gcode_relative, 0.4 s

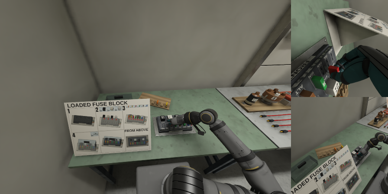R 362 -46 78, 54 4 -84, -2 100 3, 4, tips 13 31 105, 18 48 105, 3 47 106. Base. Camera 23 150 596, 75 -7 -65, -9 -100 0

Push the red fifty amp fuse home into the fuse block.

G91 G1 X0.4 Y-1.3 Z-8.3 A-1.8 B-1.3 C2.1 S0.0
